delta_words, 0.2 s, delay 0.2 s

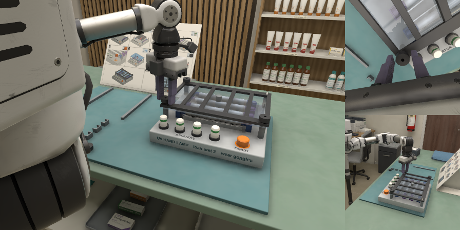R -16 277 612, 0 100 0, 73 0 -69, 35. Base. Camera 394, 0 48 88, 100 -1 0

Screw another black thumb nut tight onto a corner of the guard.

R left 1 down 2 ccw 36 B500500500
